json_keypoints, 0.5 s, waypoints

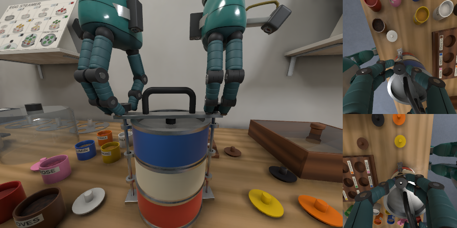R 408 -30 200, 0 0 -100, -100 1 0, 23, tips 0 -20 146, 12 20 147, -12 19 147. L 376 121 200, -1 1 -100, 97 -26 -1, 23, tips 0 21 146, 12 -19 147, -12 -20 147. Base. Head 9 14. Camera 201 14 229, 96 14 -25, 15 -99 0
{"right": {"points": [408.2, -29.9, 319.6, 429.3, -30.5, 199.6, 386.7, -30.2, 199.6], "thumb": [0.0, -20.0, 145.8], "index": [11.5, 20.2, 147.0], "middle": [-11.5, 19.1, 146.9]}, "left": {"points": [376.9, 120.1, 319.6, 397.0, 115.5, 199.4, 355.0, 126.7, 199.8], "thumb": [0.0, 20.8, 145.9], "index": [11.5, -19.4, 147.1], "middle": [-11.5, -20.1, 146.8]}, "base": [0.0, 0.0, 0.000], "head": [0.149, 0.249]}

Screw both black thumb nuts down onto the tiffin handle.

{"right": {"points": [406.3, -27.6, 319.7, 417.5, -8.7, 199.7, 395.5, -47.5, 199.8], "thumb": [0.0, -21.7, 145.8], "index": [11.5, 20.9, 147.0], "middle": [-11.5, 19.6, 147.0]}, "left": {"points": [375.5, 122.5, 320.1, 390.9, 139.7, 200.3, 360.2, 107.4, 200.0], "thumb": [0.0, 21.8, 145.2], "index": [11.5, -20.4, 147.1], "middle": [-11.5, -20.9, 146.8]}, "base": [0.0, 0.1, 0.000], "head": [0.150, 0.249]}
